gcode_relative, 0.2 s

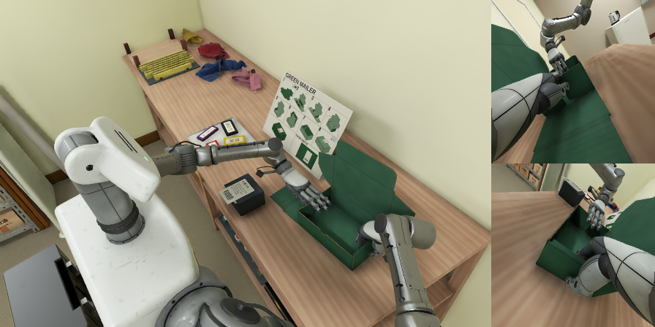R 624 -131 32, 1 1 -100, 5 100 1, 8, tips 17 40 131, 24 63 133, 6 64 133, -11 65 130. L 615 152 7, -4 -39 -92, -5 92 -39, 39, tips 30 -105 101, 28 -154 105, 5 -166 110, -19 -159 102. Base. Camera 47 -455 1016, 37 64 -68, 79 -60 -13

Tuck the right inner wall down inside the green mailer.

T1 G91 G1 X-0.4 Y0.1 Z-0.9 A-0.1 B0.1 C0.0 S0.2
T1 M100 (thumb) -0.3 3.1 -0.6
T1 M100 (index) 0.0 -3.0 -0.8
T1 M100 (middle) 0.0 -2.2 -0.2
T1 M100 (ring) 0.0 -1.1 -0.4
T2 G91 G1 X0.0 Y0.0 Z0.0 A0.0 B0.0 C0.0 S39.2
T2 M100 (ring) 0.2 1.0 0.1
